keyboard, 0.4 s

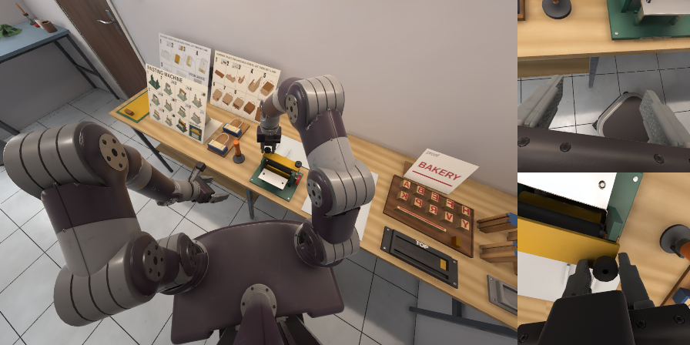R 42 616 480, 1 100 -1, -100 1 5, 36. L -165 627 296, 44 79 43, 71 -1 -70, 94. Base. Camera 758, 0 86 51, 100 0 0

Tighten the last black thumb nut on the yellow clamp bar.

R> q2
